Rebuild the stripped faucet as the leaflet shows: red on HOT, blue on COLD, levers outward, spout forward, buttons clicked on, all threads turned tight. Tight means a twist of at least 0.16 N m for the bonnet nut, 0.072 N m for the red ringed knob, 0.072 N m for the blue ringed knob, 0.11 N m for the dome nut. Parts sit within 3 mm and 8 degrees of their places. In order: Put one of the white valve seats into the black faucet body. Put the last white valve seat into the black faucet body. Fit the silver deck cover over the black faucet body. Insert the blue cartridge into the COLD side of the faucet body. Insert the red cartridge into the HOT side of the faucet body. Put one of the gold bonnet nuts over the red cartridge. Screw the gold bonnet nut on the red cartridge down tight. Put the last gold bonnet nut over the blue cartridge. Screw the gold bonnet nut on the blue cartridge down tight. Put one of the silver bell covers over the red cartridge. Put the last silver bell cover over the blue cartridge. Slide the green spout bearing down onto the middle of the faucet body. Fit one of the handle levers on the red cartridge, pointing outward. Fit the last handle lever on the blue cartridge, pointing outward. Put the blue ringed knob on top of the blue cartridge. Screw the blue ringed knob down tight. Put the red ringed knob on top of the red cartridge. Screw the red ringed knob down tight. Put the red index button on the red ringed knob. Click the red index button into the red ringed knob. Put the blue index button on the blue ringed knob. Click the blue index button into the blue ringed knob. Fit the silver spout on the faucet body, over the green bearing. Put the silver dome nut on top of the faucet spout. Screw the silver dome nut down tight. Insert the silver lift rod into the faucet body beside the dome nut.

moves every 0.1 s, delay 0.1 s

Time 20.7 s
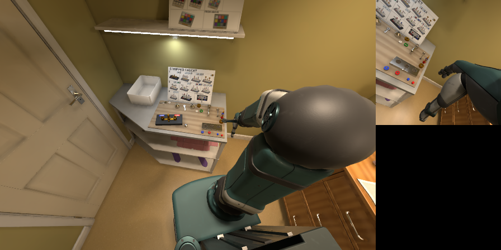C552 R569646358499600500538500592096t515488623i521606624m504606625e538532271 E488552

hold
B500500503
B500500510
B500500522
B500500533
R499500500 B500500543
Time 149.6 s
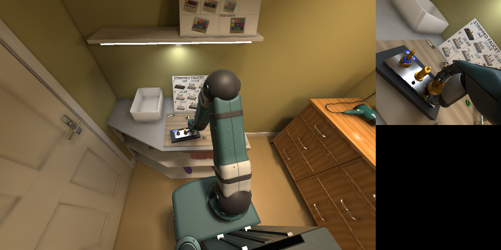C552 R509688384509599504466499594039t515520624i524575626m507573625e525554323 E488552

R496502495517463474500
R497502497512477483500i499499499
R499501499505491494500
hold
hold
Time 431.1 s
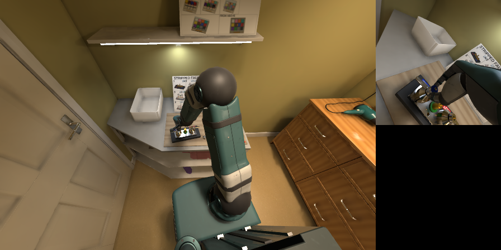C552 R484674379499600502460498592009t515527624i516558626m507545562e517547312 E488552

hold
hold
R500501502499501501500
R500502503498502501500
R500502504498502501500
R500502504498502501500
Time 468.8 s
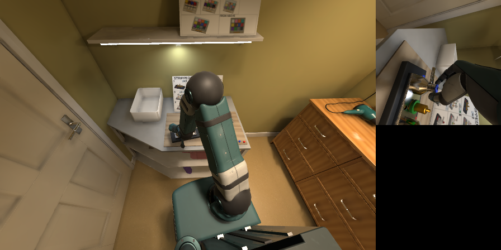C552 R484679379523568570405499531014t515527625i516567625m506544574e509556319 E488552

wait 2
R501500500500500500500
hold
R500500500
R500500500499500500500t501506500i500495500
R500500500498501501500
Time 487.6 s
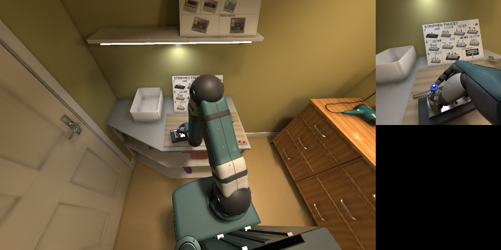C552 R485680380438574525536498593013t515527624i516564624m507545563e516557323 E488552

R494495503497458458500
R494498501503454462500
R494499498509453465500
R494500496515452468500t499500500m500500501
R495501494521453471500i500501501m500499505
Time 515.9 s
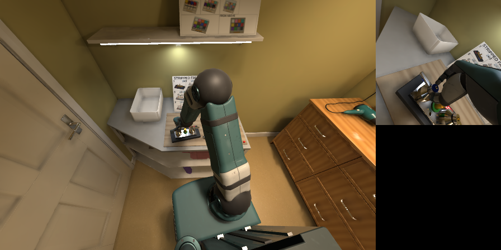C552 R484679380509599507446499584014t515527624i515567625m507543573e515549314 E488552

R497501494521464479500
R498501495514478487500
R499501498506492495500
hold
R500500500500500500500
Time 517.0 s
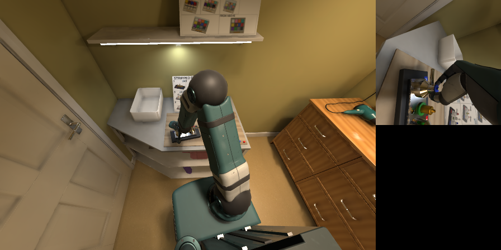C552 R484679379524591535418500557010t515529624i515563625m506544574e513550314 E488552

R501500501497505503500t500499500i500499500
R501499502494509505500t501505499i501495498m500500499
R502499503487522513500t501511498i501490497m500500497
R504499504481537522500t501513497i502488496
R506499504481545528500m500500497
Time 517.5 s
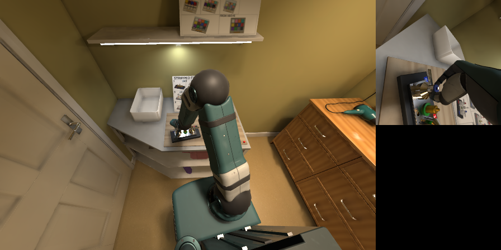C552 R484679380516597516434498575008t514530624i516561625m506544572e514549314 E488552

R506500503485547531500t503513497i502488496m500500497
R507501501491546534500m500500497
R508502499497545537500t506513497m500500497
R508504497503541541500t507511497i501490497m500500497
R508504496507535541500t509513497i501488496m500500497
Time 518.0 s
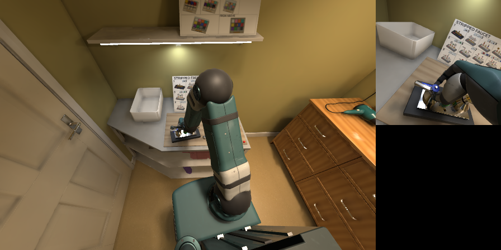C552 R485679380460591507512498599007t510531624i516560625m506544568e517550317 E488552

R505503498506521527500m500500497
R502501499503508511500m500500497
R501500500m500500497
hold
hold
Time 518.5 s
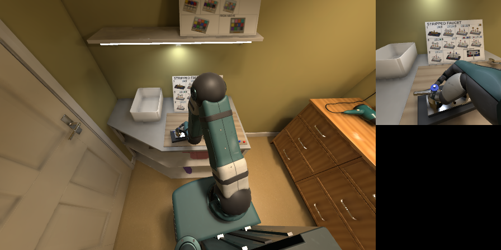C552 R485679379437573526537500593007t513530624i516561625m506544563e516556323 E488552

Rt504510497i501491497
Rt501503499i500497499
Rt500499500i500501500
Rt500497500i500503500
Rt501496500i500504500
hold
Rt501499500i500503500m500500502
Rm500498504
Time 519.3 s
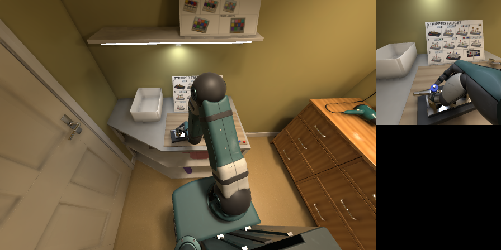C552 R485679380437573526537500593014t513526624i515565625m506544563e516556323 E488552

R500500500499498497500t501501500m500499507
R497498502496489484500m500500504
R495497504493477470500t501500500m500500503
R494495504494468464500m500500502
R495496502497464465500m500500502
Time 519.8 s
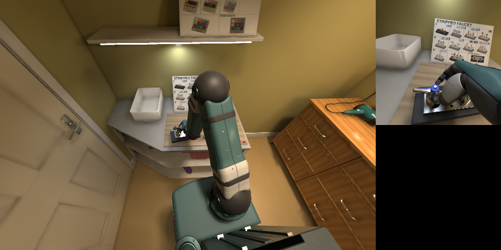C552 R485679380457590509516498599014t514526624i516567625m506543569e517551317 E488552

R495497501502462468500m500500502
R494499500506460471500m500500502
R494500498511459473500m500500502
R495500496515459474500m500500502
R496501495519461476500m500500502
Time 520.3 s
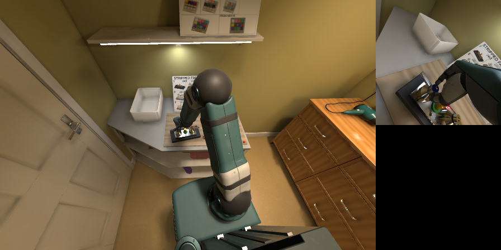C552 R484679380509599507446499584014t515526624i516567625m506543572e515549314 E488552

R496502494521464479500m500501502
R498502496514478487500
R499500498505492495500
R500500500501499499500
R500500500
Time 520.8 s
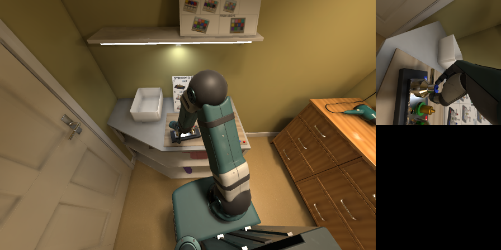C552 R484679379524590537417500555014t515526624i516567625m506543574e513550314 E488552

R500500500500500500500
hold
Rt501504500i500495500
R500500500499501501500
R500500500498502501500i500495500
R500499500498503501500t500499500i500495500
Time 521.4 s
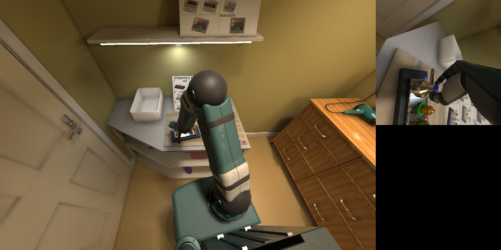C552 R484679379524590536417500556010t515529624i516563626m506543574e513550314 E488552

R500499501498503502500t500499500i500498500
R501500501497504502500t500505499i500495498m500500499
R501500501494509505500t501510498i501491497m500500497
R503499503487523514500t501513497i502488496
R504498505481537522500i502488496m500500497
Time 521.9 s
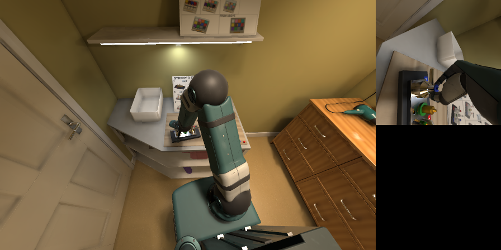C552 R484679379522593529422500562008t515530624i515561625m506544573e514549314 E488552

R505499505481544528500t502512497i502487496m500500497
R507500503485547531500t504512497m500500497
R507501500491547534500m500500497
R508502498497545537500t508512497m500500497
R508504497503541541500
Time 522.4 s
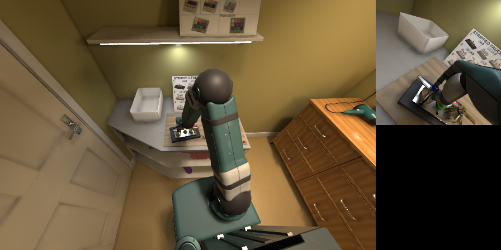C552 R484679380479598499488498599007t511530624i516560625m506544569e517550316 E488552

R508504496507535541500m500500497
R504503497506521527500
R502501499503508511500m500500497
hold
R501500500
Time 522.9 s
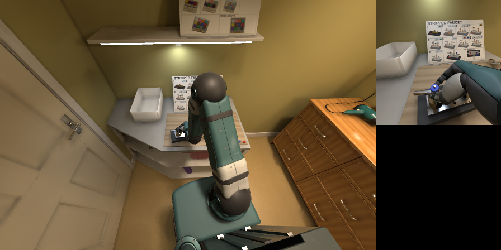C552 R485679379437573525537500593007t514530624i516560625m507544564e516556323 E488552

Rt504510497i501491497m500501499
Rt501503499i500497499m500501500
Rt500499500i500501500m500500501
Rt500497500i500503500
Rt500496500i500504500
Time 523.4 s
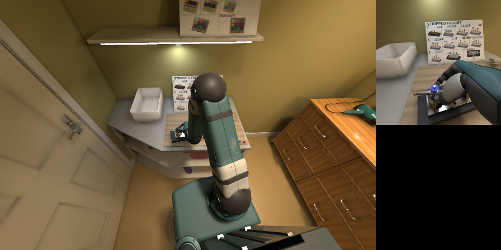C552 R485679380437573526537500593010t513528624i516562625m507545564e516556323 E488552

hold
Rt501500500i500503500m500500502
Rm500498504
R500500500500498497500m500499507
R497499502496489484500t501500500i500501500
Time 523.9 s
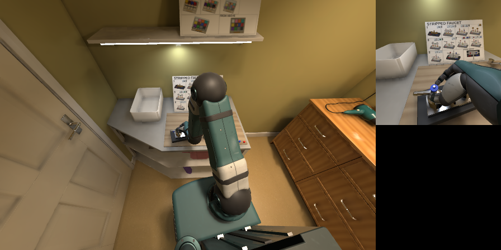C552 R486679379438574525536499593013t514527624i516566625m507543568e516556323 E488552

R495497504493477470500m500501504
R494495504494469464500m500500502
R495496502497464465500m500500502
R495498501502462468500m500500502
R494498500506460470500
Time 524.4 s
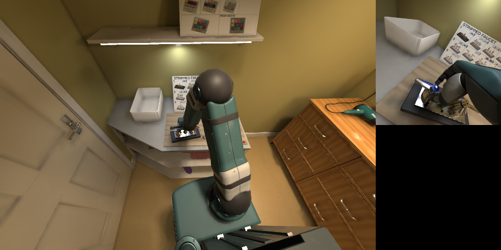C552 R485679380479598499489499599014t515526624i516567625m507543573e517550316 E488552

R494499498511459473500
R495500496515459474500
R496501495519461476500
R496502495521464479500
R498502496514478487500
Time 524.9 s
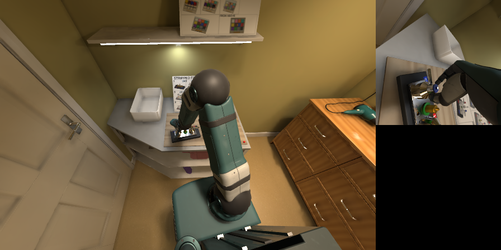C552 R484679380523592531421499561014t515526624i516567625m507543574e514550314 E488552

R499501498505492495500
hold
R500500500500500500500
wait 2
R500500500499501501500t500504500i499495500
R500499500498502501500
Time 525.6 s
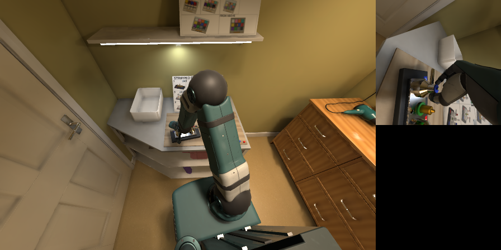C552 R484679379524590536417500556013t515527624i515566625m507543574e513550314 E488552

R501499500498503501500t500504500i500495500
R501499501498503502500t500499500i501494500
R500500501497504503500t501500500i500498500
R500500501495508504500t500507498i501492497m500500499
R502499502489517510500t501516495i502486494m500500497
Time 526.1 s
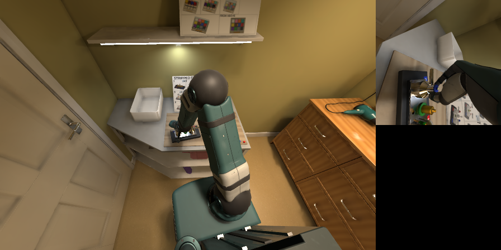C552 R484679379523592531420499561009t515528624i515561626m507543574e514550314 E488552

R503499504485527515500t502520494i503482493
R504499504485532519500m500500497
R505499503487533520500m500500497
R505499502490534522500t505518494m500500497
R505500501492532521500m500500497
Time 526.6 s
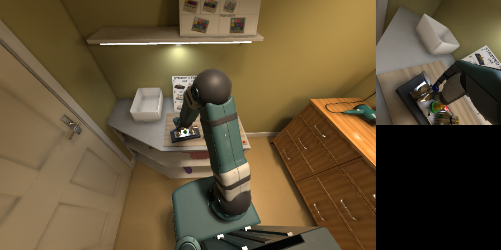C552 R484679380496600500466499594005t511531623i516560625m507544569e516549315 E488552

R503500500496520514500
Rt509517495m500500497
R501500500500501501500
Rt511517495m500500497
hold
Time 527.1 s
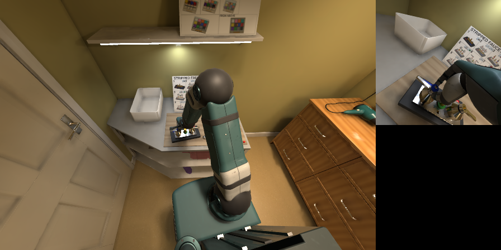C552 R485679380483599498484499599005t510532623i516559625m507544565e517550315 E488552

hold
Rt510517495m500501499
hold
Rt508513496i502488496
Rt502504499i500496499
Rt500499500i500501500m500499501
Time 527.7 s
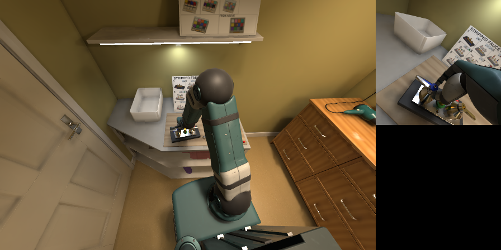C552 R485679380483599498484499599005t512532623i516560625m507545563e517550315 E488552

Rt500497500i500503500
Rt501496500i500503500
hold
hold
Rt501500500i500502500m500500502
R499500500500497498500t502499501i500503500
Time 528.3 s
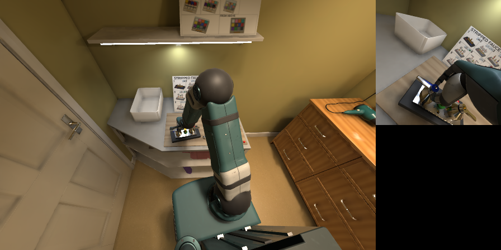C552 R485679380483599498484499599011t511528623i516564625m507544564e517550315 E488552

R498499499503484489500t503499501m499500507
R496499498507470480500m499499506
R495500497511463476500m499500505
R495501496514462476500t501500500m500501503
R497501495518463478500m500500502
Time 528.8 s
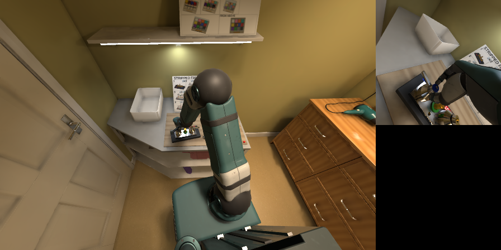C552 R484679380507600505450499587013t514527624i516567625m506543571e516549315 E488552

R497501494520467480500m500500502
R498501496514479488500
hold
hold
hold
